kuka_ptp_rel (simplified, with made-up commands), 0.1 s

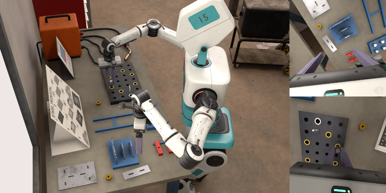R joints 101 27 -103 71 -78 86 -67, 564 -181 71, -1 0 -100, 95 32 -1, 23. L joints 105 78 -78 120 107 -112 46, 337 355 178, 0 0 -100, 0 -100 0, 128. Torso joints 311. Base. Camera 258 1327 1308, 5 -75 -66, -100 -8 2

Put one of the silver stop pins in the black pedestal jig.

R: PTP_REL {A1 -0.37, A2 0.19, A3 -0.13, A4 0.41, A5 -0.27, A6 -0.46, A7 0.21}
R: GRIP(10.3)
